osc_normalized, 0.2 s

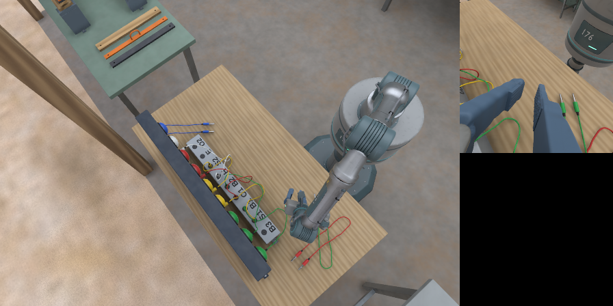R 527 45 137, -47 -48 -74, -59 79 -14, 23. Base. Camera 836 157 1382, -15 -33 -93, -78 61 -9

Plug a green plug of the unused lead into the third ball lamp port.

[-0.114, 0.139, -0.034, -0.098, 0.188, 0.097, 0.48, 0.000, 0.000, 0.000]
